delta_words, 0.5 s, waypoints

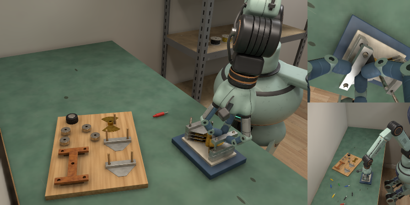R 180 416 541, -9 100 3, -50 -7 86, 10, tips 0 -19 133, 10 7 130, -5 6 132. Base. Camera 497, 2 52 86, 100 -3 0

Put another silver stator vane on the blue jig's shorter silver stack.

R down 12 tipaway 0 close 10t500505497i499498499m501493497 B500500500
